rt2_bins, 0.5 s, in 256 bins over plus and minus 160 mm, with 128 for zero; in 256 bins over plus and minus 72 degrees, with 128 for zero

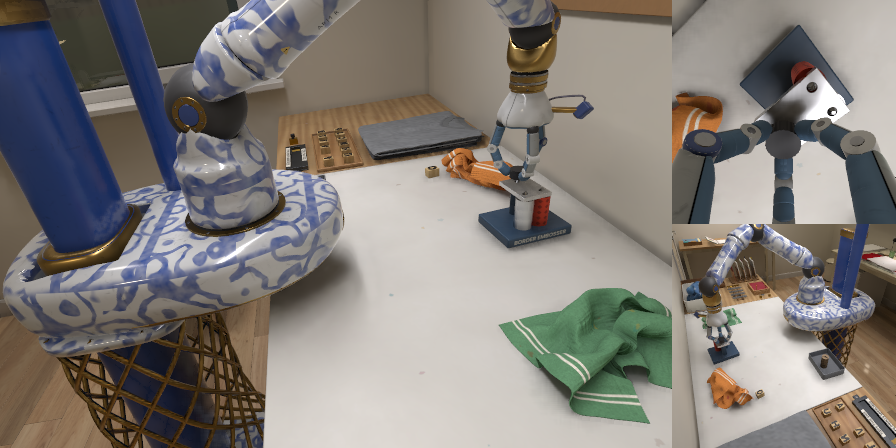R 578 86 116, -1 0 -100, -92 -40 0, 25, tips 0 -21 146, 17 9 146, -19 10 146. Base. Camera 184 -614 463, 4 87 -49, 98 -12 -13

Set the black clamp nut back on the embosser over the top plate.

0 128 128 124 128 128 128 236 128 128 128 128 128 128 128 128 128 128 128 128
